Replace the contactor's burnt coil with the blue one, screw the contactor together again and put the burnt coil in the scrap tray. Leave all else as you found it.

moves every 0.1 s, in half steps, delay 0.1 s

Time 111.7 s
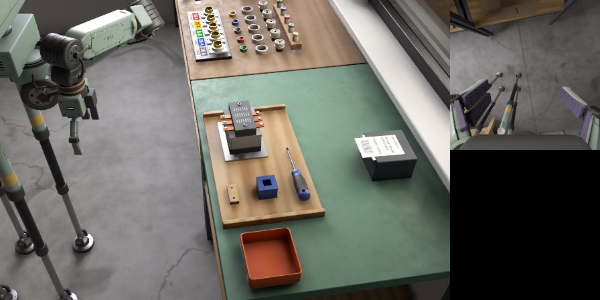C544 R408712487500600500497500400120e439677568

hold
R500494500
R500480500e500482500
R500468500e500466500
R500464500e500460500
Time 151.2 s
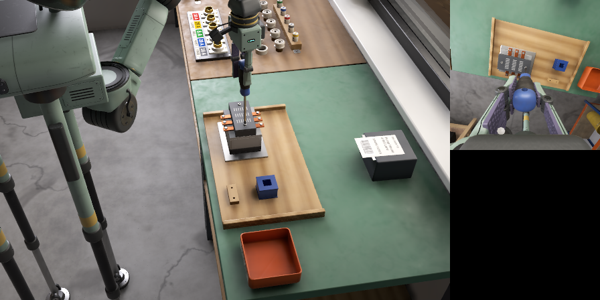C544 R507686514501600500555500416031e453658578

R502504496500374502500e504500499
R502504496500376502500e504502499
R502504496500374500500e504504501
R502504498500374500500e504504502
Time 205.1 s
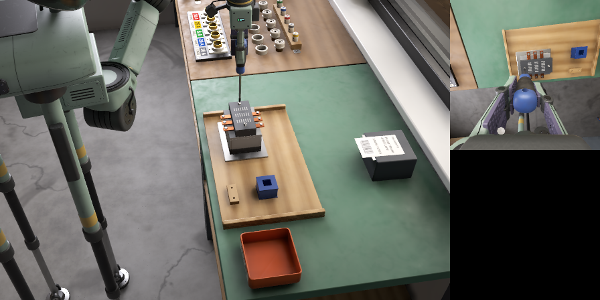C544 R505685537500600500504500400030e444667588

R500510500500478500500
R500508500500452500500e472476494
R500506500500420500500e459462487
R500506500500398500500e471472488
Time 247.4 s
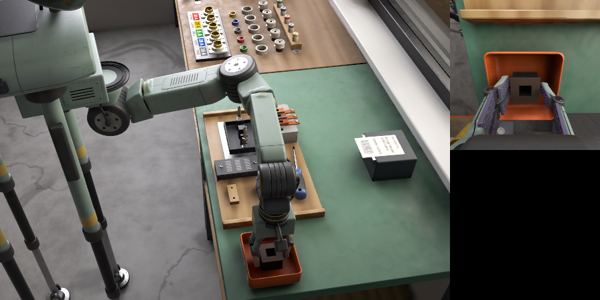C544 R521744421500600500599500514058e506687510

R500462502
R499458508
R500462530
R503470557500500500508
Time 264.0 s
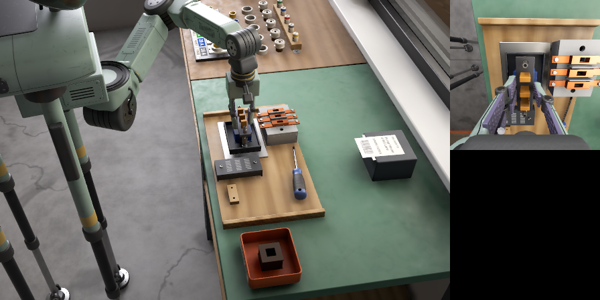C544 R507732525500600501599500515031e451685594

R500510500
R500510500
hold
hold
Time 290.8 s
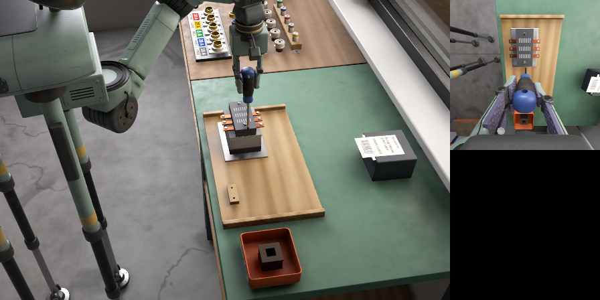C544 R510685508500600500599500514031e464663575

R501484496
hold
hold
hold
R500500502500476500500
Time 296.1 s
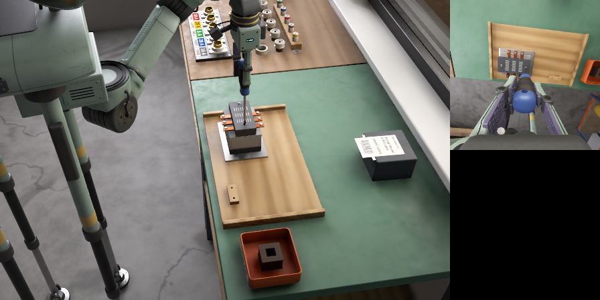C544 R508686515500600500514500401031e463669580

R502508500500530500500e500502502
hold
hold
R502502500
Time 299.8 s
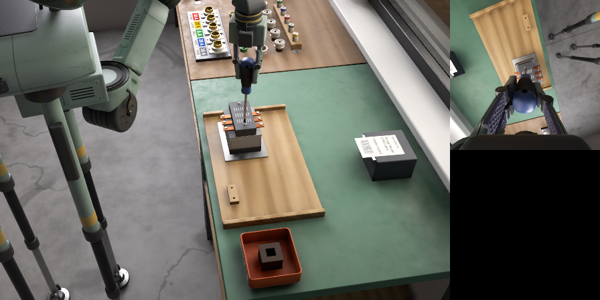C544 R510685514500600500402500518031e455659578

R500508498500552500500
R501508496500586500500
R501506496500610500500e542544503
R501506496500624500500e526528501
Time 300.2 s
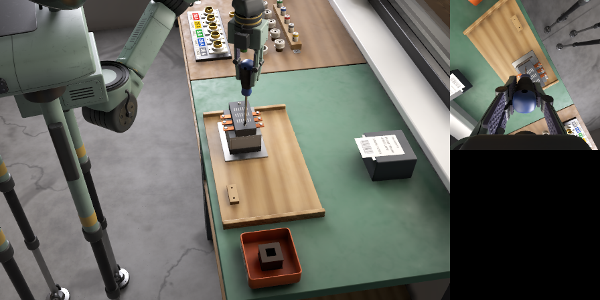C544 R510686514500600500419500559031e463667579

R500506498500624500500e510512501
R498506498500624500500e502506502
R496506498500626500500e500504502
R496506499500626500500e498502504
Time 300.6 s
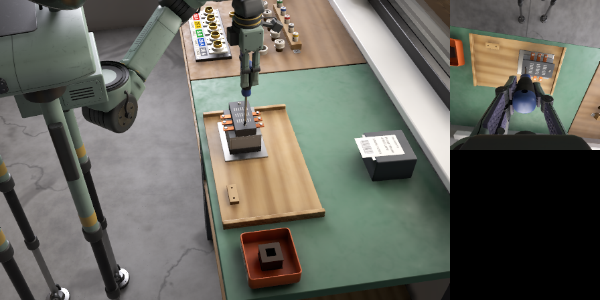C544 R509686513500600500495500600031e465669579

R496506499500626500500e498502504
R498506502500628500500e498502504
R498506502500624500500e498502504
R498506502500624500500e496502503
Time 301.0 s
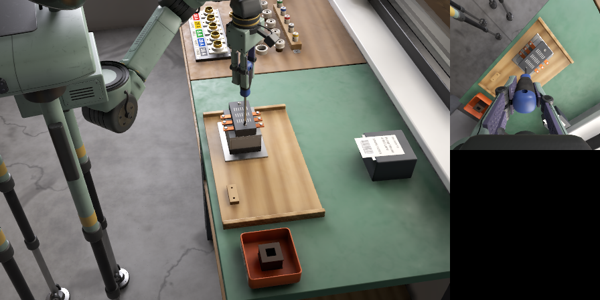C544 R508686513500600500568500574031e465669579

R498506502500626500500e496502503
R499506504500628500500e496502503
R499506504500628500500e495502505
R499506504500626500500e496500503
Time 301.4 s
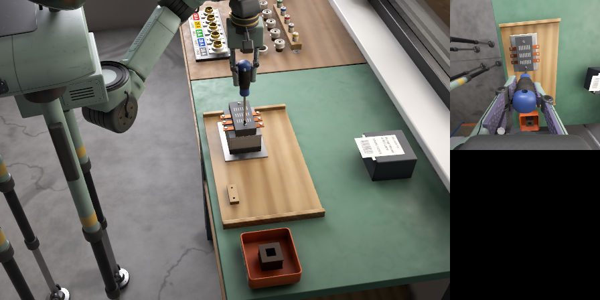C544 R508686513500600500600500494031e464669580

R501506504500628500500e496500503
R501506504500628500500e498502504
R503506504500624500500e498502502
R503506504500624500500e498502502
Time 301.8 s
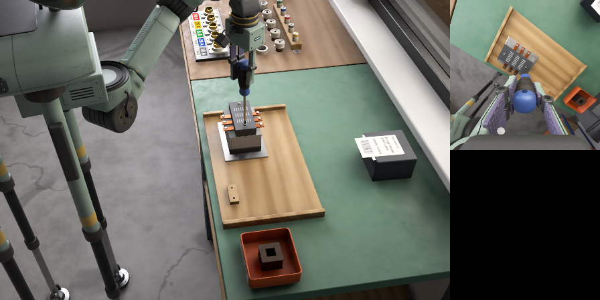C544 R508686514500600500557500418031e463669580

R504506502500616500500e500502502
R504506502500576500500e500502502
R502506500
hold
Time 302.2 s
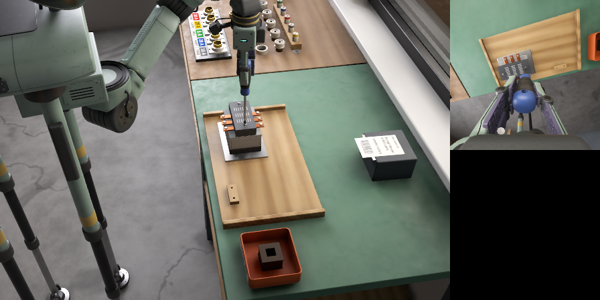C544 R508686515500600500483500401031e463669580

hold
R502500500
R502494500e494490497
R500490500e492486497
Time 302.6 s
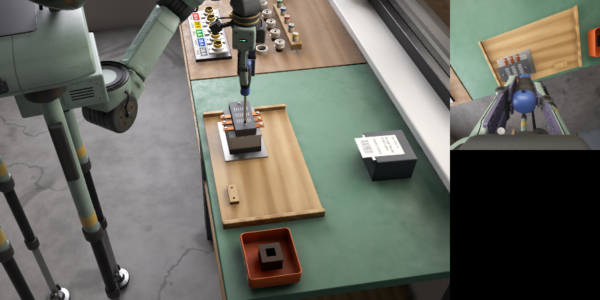C544 R508686515500600500483500402031e463669580

R498490500500496498500e490486497
R498494500500476500500e484482498
R498498500500450500500
R498500498500416500500
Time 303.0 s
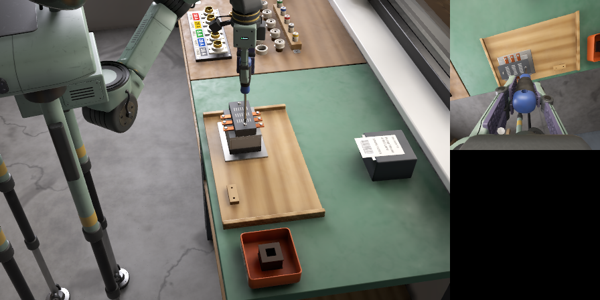C544 R508685515500600500494500400031e461665579

R496500498500390500500e455456490
R498500498500378500500e473472492
R499500496500376500500e492492497
R501500496500378500500e502500498
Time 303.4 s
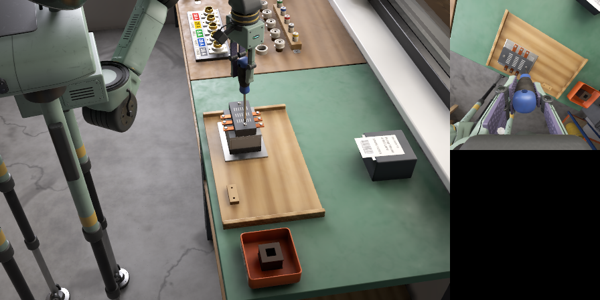C544 R508685514500600500574500433031e453658578

R501500496500376500500e504502499
R501498496498376500500e504502501
R502500496498376500500e504502501
R502500498500378500500e504500499
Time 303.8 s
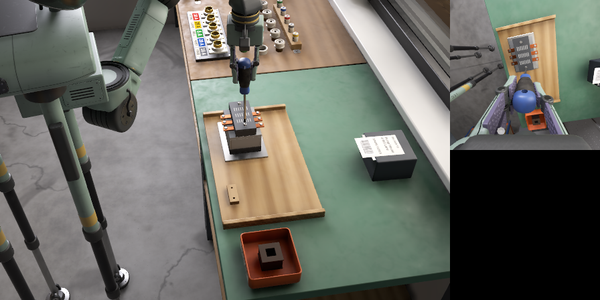C544 R508685513500600499600500505031e454658578

R504500499500374500500e504500497
R504498499500374500500e504500497
R504500499500378500500e504500499
R504500501500378500500e502500498
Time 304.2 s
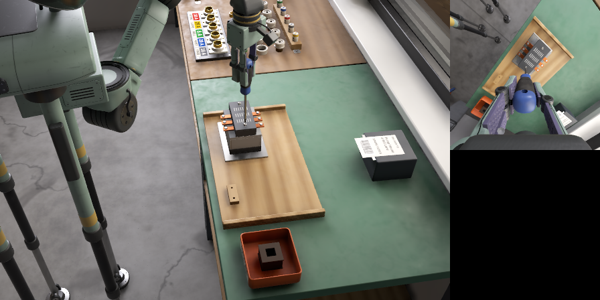C544 R509685513500600500558500581031e455658577

R504500501500376500500e502500498
R504500502500374500500e502500500
R502500502500376500500e500500500
R502500502500376500500e500500500
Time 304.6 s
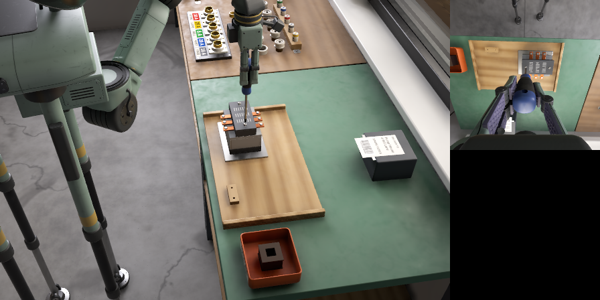C544 R510685513500600500473500596031e455658577

R501498504500376500500e500500500
R499498504500376500500e498500502
R499500504500382500500e498502502
R500500502500426500500
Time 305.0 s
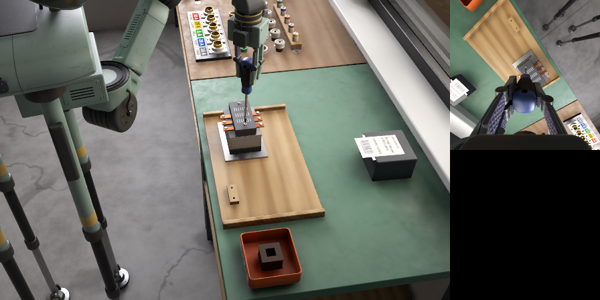C544 R510685514500600500408500539031e455658577

R500500500500472500500e500500500
hold
R500500500500500500500
hold
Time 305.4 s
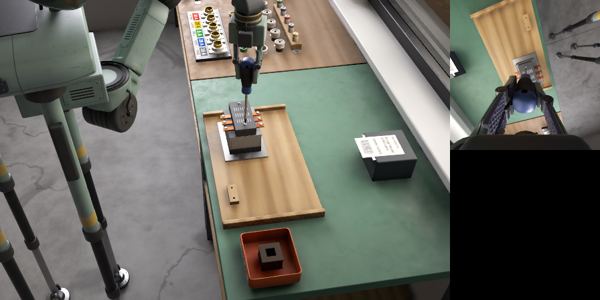C544 R510685514500600500402500518031e455658577

R500504500e505508505
R500510500500502500500e513518508
R500510500500524500500e523528509
R500508500500552500500
R500506498500584500500
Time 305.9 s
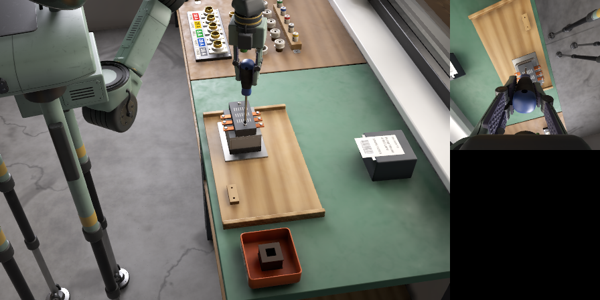C544 R510686514500600500404500529031e459663579

R500506498500608500500e540542503
R500506498500622502500e524526501
R500506498500624502500e508510501
R498506498500628500500e502502500
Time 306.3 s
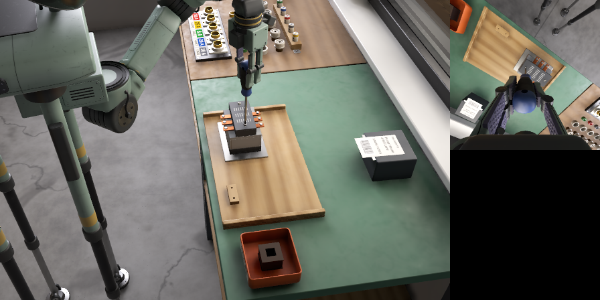C544 R510686514500600500442500581031e464668579

R498506498502624500500e500502502
R498506500502624500500e500502502
R498506502500624500500e498502502
R498506502500624500500e498502504
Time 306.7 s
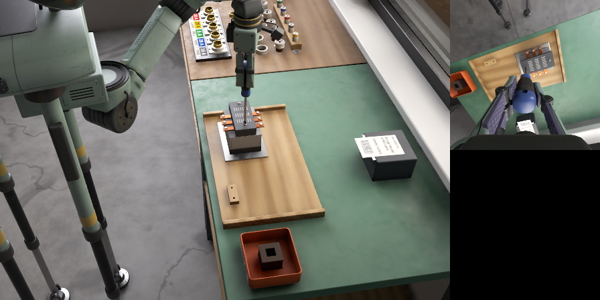C544 R509686513500600500529500596031e465669579

R498506502502626500500e498502504
R498506502502624500500e496500503
R498506504500626500500e496502503
R499506504500624500500e495502505
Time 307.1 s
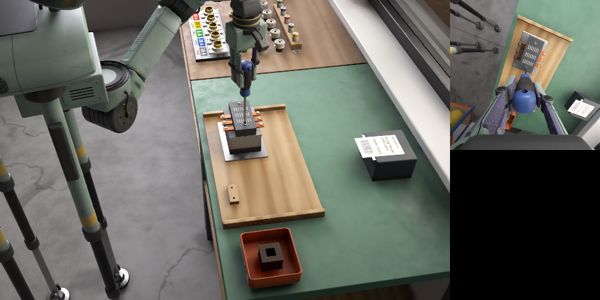C544 R508686513500600500596500527031e464669579

R499506504500626500500e496502503
R501506504502626498500e496502503
R501506504500626498500e496502503
R503506504500624500500e498502504
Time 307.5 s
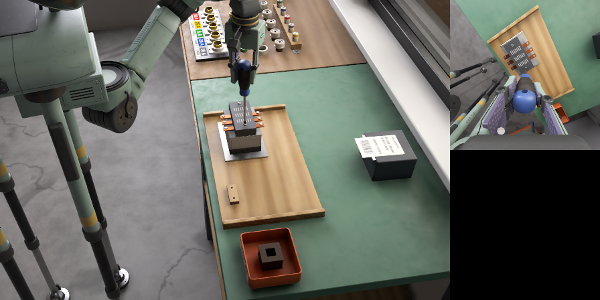C544 R508686514500600500582500442031e464669580

R503506504500626500500e498502504
R504506502500626498500e498502504
R504506502500618498500e498502504
R504506501500576500500e498502502
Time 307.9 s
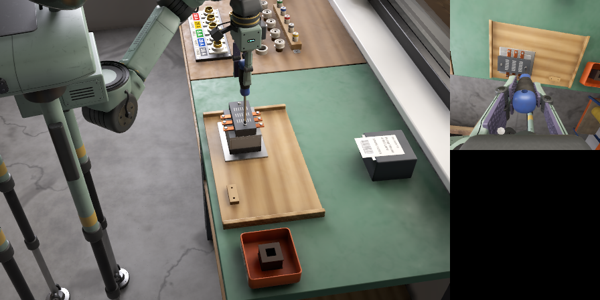C544 R508686515500600500516500401031e463669580

R502506500500530500500
R502506500
hold
hold
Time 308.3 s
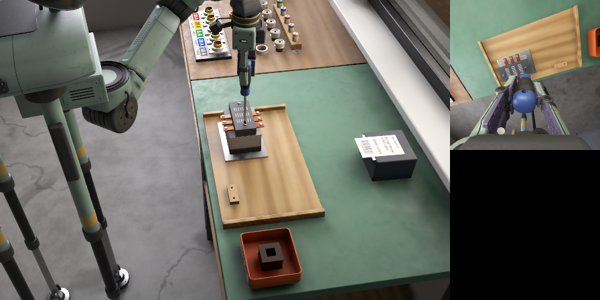C544 R508686515500600500483500401031e463669580

R502500500
R500494500e492490499
R500490500e490488499
R500490500500496498500e490488499
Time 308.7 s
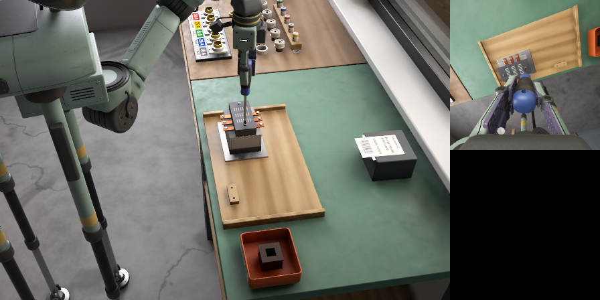C544 R508686515500600500483500401031e463668580

R500496500500476500500e484482498
R498498500500448500500
R496498498500414500500
R496498498500390500500e455454490
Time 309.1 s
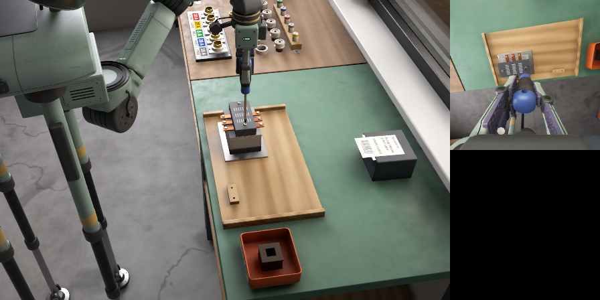C544 R508685515500600500518500402031e457661579

R498500498500378500500e473472492
R501500496500378500500e492492497
R501500496498376500500e502500500
R501500496498376500500e504502501
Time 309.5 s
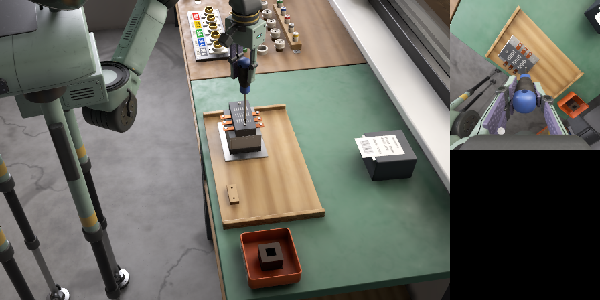C544 R508685514500600500582500442031e453658578

R501500496500378500500e504502499
R502500496500378500500e504500497
R504500499500376500500e504500499
R504500499500376500500e504500499
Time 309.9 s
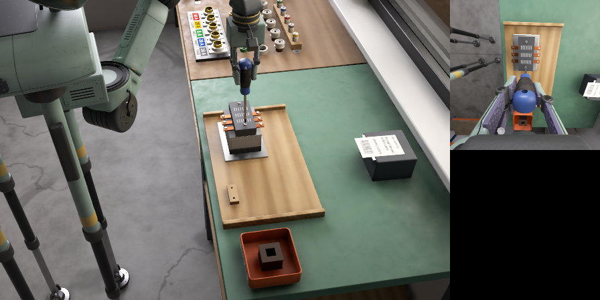C544 R508685513500600500593500537031e454658577

R504500499500374500500e504502499
R504500499500376500500e504500499
R504498501500374500500e502500500
R502498502500376500500e502500500
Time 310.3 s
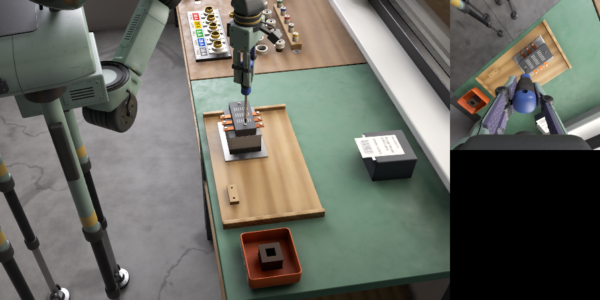C544 R509685513500600500539500592031e455658577

R502500502500376500500e500502500
R502500502500374500500e500502500
R501500504500376500500e500500500
R501498504500374500500e498500502
